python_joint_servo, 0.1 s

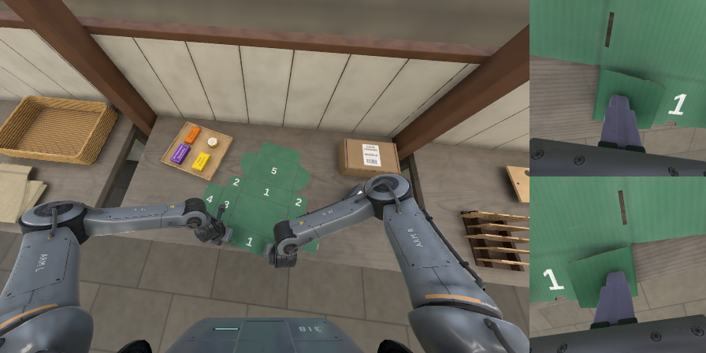R joints 62 16 -121 116 -55 -43 19, 194 -31 31, 4 13 -99, -30 -94 -14, 0. L joints 58 45 -108 116 -53 -32 -47, 258 159 30, -4 -13 -99, -30 -94 14, 0. Torso joints 773. Base. Head 0 69. Camera 216 0 840, 36 0 -93, 0 -100 0
right.servo_j([1.087, 0.274, -2.117, 2.017, -0.963, -0.758, 0.340])
right.gripper.move(0.000)
left.servo_j([1.013, 0.780, -1.892, 2.024, -0.932, -0.559, -0.818])
left.gripper.move(0.000)
torso.move(0.773)
base.move(0.000, 0.000, 0.000)
head.move(-0.001, 1.200)

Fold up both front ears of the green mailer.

right.servo_j([1.156, 0.366, -2.128, 2.165, -1.014, -0.757, 0.398])
left.servo_j([1.083, 0.889, -1.866, 2.086, -0.983, -0.489, -0.839])
